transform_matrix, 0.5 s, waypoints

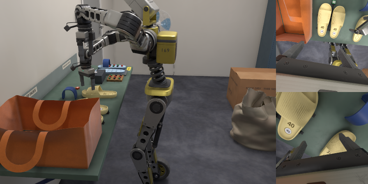R 415 106 918, -3 3 -100, 84 -54 -4, 104. L 302 348 1184, 0 0 -100, 0 -100 0, 110. Base. Camera -182 1484 1486, 18 -91 -38, -98 -19 0
right matrix: 0.542 0.840 -0.026 0.415 0.840 -0.542 0.025 0.106 0.007 -0.036 -0.999 0.918; gripper: 0.104
left matrix: 1.000 0.001 -0.002 0.302 0.001 -1.000 0.001 0.348 -0.002 -0.001 -1.000 1.184; gripper: 0.110
base: 0.000 0.000 0.000

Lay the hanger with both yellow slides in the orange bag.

right matrix: 0.542 0.840 -0.028 0.414 0.841 -0.541 0.020 0.107 0.001 -0.034 -0.999 0.918
left matrix: 1.000 0.001 0.000 0.301 0.001 -1.000 0.000 0.350 0.000 0.000 -1.000 1.184
base: -0.004 0.001 -0.118
